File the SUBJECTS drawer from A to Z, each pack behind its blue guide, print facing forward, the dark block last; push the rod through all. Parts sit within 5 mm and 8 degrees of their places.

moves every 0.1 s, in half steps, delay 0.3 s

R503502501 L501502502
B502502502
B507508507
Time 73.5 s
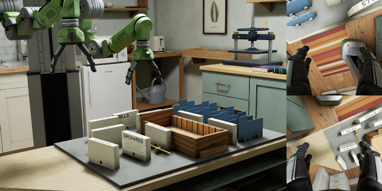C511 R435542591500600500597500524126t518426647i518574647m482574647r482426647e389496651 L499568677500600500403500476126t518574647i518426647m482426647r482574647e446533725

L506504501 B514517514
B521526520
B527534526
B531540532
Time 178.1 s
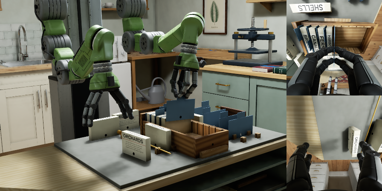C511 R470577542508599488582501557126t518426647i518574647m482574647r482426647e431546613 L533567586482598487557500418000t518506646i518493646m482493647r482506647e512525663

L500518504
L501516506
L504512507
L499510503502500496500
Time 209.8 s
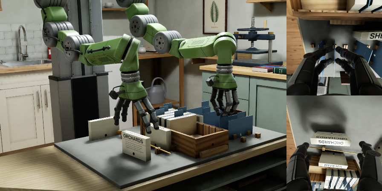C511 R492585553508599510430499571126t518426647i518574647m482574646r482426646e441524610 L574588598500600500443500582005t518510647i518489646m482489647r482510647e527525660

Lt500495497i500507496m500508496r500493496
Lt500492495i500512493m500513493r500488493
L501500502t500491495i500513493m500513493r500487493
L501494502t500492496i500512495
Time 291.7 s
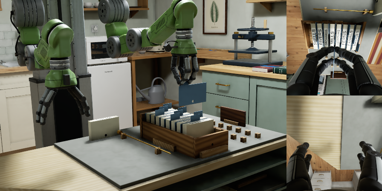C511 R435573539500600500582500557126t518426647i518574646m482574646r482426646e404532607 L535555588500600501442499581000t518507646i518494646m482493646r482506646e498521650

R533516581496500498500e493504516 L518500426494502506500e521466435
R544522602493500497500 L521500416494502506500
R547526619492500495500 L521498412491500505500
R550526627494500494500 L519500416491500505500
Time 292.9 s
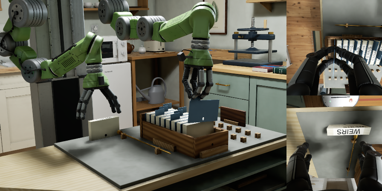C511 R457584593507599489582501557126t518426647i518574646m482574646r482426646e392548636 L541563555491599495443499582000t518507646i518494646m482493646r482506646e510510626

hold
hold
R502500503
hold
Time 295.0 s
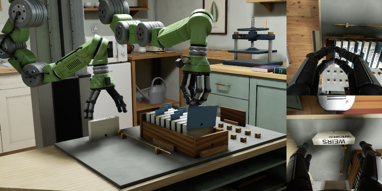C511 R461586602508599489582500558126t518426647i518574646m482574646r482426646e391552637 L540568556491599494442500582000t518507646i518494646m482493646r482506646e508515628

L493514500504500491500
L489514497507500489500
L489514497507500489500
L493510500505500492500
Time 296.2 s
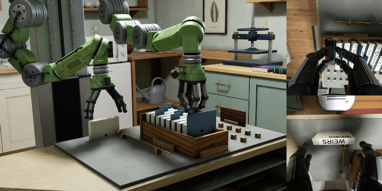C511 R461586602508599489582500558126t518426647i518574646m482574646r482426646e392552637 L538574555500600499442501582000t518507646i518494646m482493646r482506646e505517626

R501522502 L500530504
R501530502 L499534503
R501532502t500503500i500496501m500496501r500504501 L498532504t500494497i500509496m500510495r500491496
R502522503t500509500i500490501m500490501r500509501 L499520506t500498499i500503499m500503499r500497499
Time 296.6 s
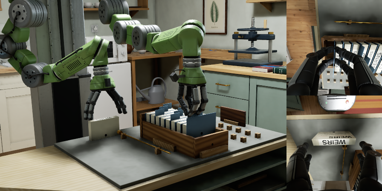C511 R461588602508599488582501557126t518426647i518574646m482574646r482426646e391552637 L538577555500600499442501582000t518507646i518494646m482493646r482506646e505518626

R501510502t500512500i500487500m500487500r500512500 L499510506t500501500i500499500m500499500r500501500
R500504504t500508500i500492500m500489500r500511500 Lt500501500i500499500m500499500r500501500
Rt500500501i500497501m500501500r500499500 Lt500502500i500498500m500498500r500502500
Rt500503502i500490504m500498502r500502502 Lt500502500i500498500m500498500r500502500
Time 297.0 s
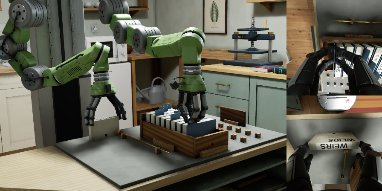C511 R462593602507599488582501557122t518431647i518569647m482567647r482432647e391555637 L538582555500600499442501582000t518508646i518493647m482492646r482507647e505520626

Rt500508503i500483505m500492503r500508503 Lt500505500i500494500m500495500r500506500
R501500502t500510503i500483504m500488503r500512503 L499496506r500506500
R501498502t500513502i500481503m500489501r500511501 L499490506r500507500
R501494502m500493500 L499480506m500498500
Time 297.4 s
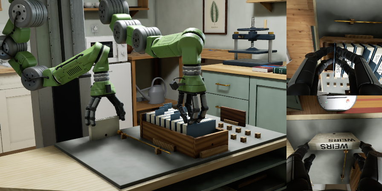C511 R461593602508599488582501557122t518431647i518569646m482562648r482437648e391555637 L538583555500600499442501582004t518510646i518491647m482490646r482509647e505520626

R501490502 L500470504r500501500
L500474504
L500486504
R502498503
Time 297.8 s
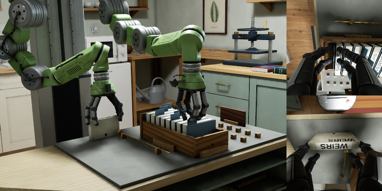C511 R461592602508599488582501557120t518432646i518568646m482549649r482450650e391555637 L538579555500600499442501582012t518514646i518486647m482486646r482516647e504519626

hold
hold
hold
B500503500
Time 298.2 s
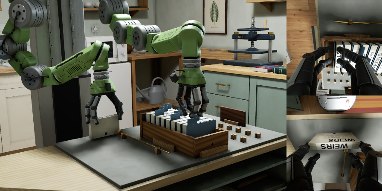C511 R461591602508599488582500557121t518432646i518568646m482549649r482450650e391554637 L538577555500600499442501582012t518514646i518486647m482486646r482515647e505518626

B500510500
B500522500
B500534500
B500544500
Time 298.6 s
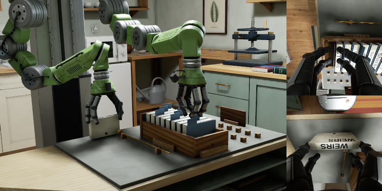C511 R462591602508599488582500557121t518432646i518568646m482549649r482450650e391554637 L538577555501600499442501582012t518514646i518486647m482486646r482515647e505518626

B500551500
B501557501
B501561501
B500561500
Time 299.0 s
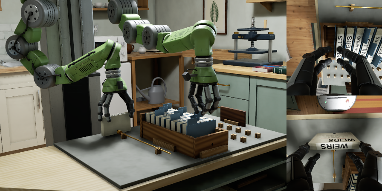C511 R475591611508599488582500557121t518432646i518568646m482549649r482450650e402554645 L552577564500600499442501582012t518514646i518486647m482486646r482515647e516518634

B500561500
B500560501
B500552501
B500543500
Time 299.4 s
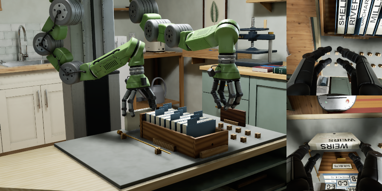C511 R498591627507599488582501557121t518432646i518568646m482549649r482450650e422554659 L574577580500600499442501581012t518514646i518486647m482486646r482515647e536518647

B501532500
B501522500
B500511500
hold
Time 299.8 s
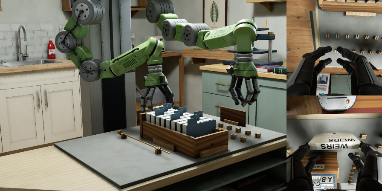C511 R516591640507599488582501557121t518432646i518568646m482549649r482450650e444555675 L593577593500600499442501581012t518514646i518486647m482486646r482515647e557518662

hold
hold
hold
hold
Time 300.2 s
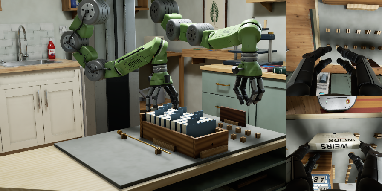C511 R519591641507599488582501557121t518432646i518568646m482549649r482450650e446555677 L595577594500600499442501581012t518514646i518486647m482486646r482515647e560518664

hold
hold
hold
hold
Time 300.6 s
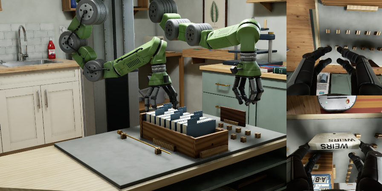C511 R518591641508599488582501557121t518432646i518568646m482549649r482450650e446555676 L595577594500600499442501581012t518514646i518486647m482486646r482515647e560518664

R498494501 Lt500504500i500496500m500496500r500503500
R498484501499500498500 Lt500510500i500491500m500491500r500509500
R500462500497500495500 Lt500514500i500486500m500486500r500514500
R501440494496500493500 Lt500517500i500483500m500483500r500517500
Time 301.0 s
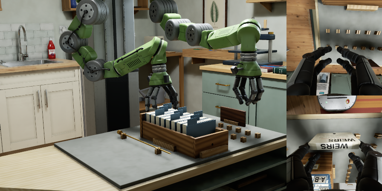C511 R518591641507599488582501557121t518432646i518568646m482549649r482450650e446555676 L595577594500600499442501581012t518514646i518486647m482486646r482515647e560518664

R509422476498500492500 Lt500517500i500481500m500482500r500518500
R515412456498500492500 Lt500518500i500481500m500481500r500519500
R529408428496500493500 Lt500518500i500481500m500481500r500519500
R537412404497500495500 Lt500518500i500481500m500481500r500519500
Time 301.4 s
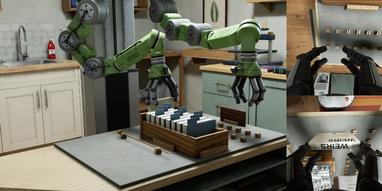C511 R519579638512598486582498557121t518432646i518568646m482549649r482450650e447550676 L595577594500600499442501581051t518534646i518467647m482467647r482533647e560518664

R546428380 Lt500515500i500482500m500481500r500518500
R553448364500500500500 Lt500517500i500482499m500482499r500518499
R554466363499500503500 Lt500517500i500482499m500482499r500518499
R554478366500502504500e579442407 Lt500511500e501496497
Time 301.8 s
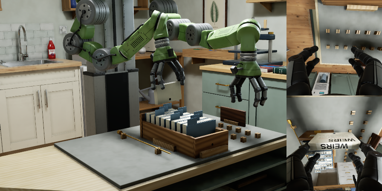C511 R527560618516598485582496558121t518432646i518568646m482549649r482450650e462539665 L595577594500600499442501581097t518556647i518444647m482444647r482556647e560518664

R551482370500502504500e575442404 Lt500505500
R549482374499500503500e569442403 Lt500502500
R548484379498500501500
R543484387498500501500
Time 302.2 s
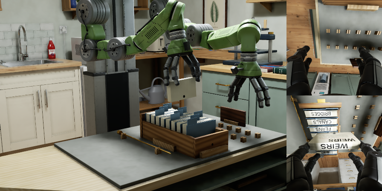C511 R537555592512598487582497557120t518432646i518568646m482549649r482450650e476529650 L595577594500600499442501581126t518572647i518426646m482427646r482573646e560518664

R540490398500500500500
R535508412500500500500
R528528431498500501500
R519552458
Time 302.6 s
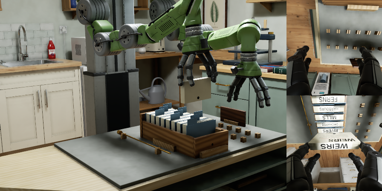C511 R548551563509599489582499557120t518432646i518568646m482549649r482450650e492512625 L595577594500600499442501581126t518574647i518426646m482426646r482574646e560519664

R509570480
R501580497
R499574506
R498560508
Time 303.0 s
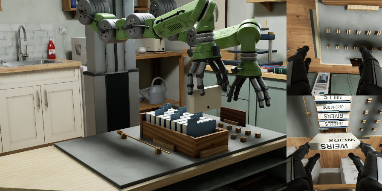C511 R552559553507599489582500557120t518432646i518568646m482549649r482450650e496506618 L595577594500600499442501581126t518574647i518426646m482426646r482574646e560519664

R499538506
R499518506
hold
hold
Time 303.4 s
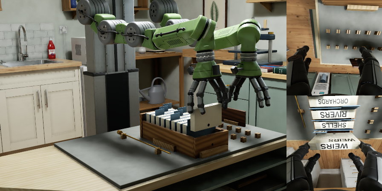C511 R552573552508599489582500557120t518432646i518568646m482549649r482450650e496514618 L595577594500600499442501581126t518574647i518426646m482426646r482574646e560519664

hold
hold
R495500503
R493498504
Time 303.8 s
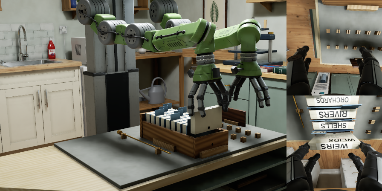C511 R553574552508599488582500557121t518432646i518568646m482549649r482450650e496515618 L595577594500600499442501581126t518574647i518426646m482426646r482574646e560518664

R493498504
hold
hold
hold
R495500508
